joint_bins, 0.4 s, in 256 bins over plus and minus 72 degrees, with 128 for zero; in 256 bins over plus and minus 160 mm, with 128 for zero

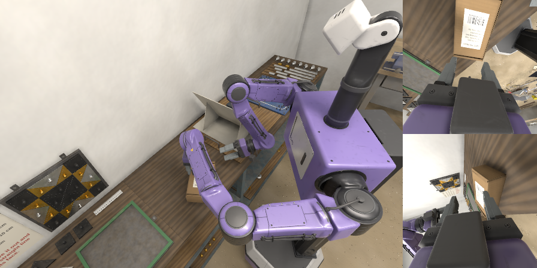R joints 111 -9 11 141 -39 128 40, 392 -160 142, 94 13 -33, -32 -5 -95, 59. L joints 85 13 92 81 -60 -109 11, 513 -14 203, 0 0 -100, -100 3 0, 60. Torso joints 822. Base. Camera 386 493 976, 12 -69 -72, -99 -8 -9

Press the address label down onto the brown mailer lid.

128 128 128 128 128 128 128 161 128 129 128 129 128 128 128 163 128 128 128 128
